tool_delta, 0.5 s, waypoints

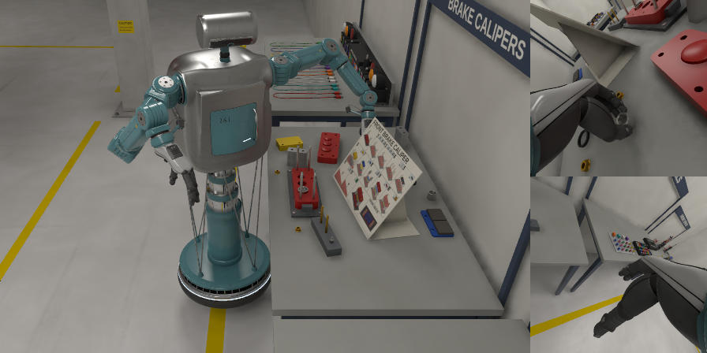R -220 757 1136, 0 100 0, 65 0 -76, 96, tips 15 -12 123, 21 106 124, 4 106 125. L 450 1042 1906, 0 100 0, 1 0 100, 24, tips 15 -24 124, 24 -62 125, 6 -63 125. Base. Camera 1074, 1 53 85, 100 -1 0

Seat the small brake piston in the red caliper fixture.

R500500500 L501500489501500500483t501485497i498506498m500507498 B500500500
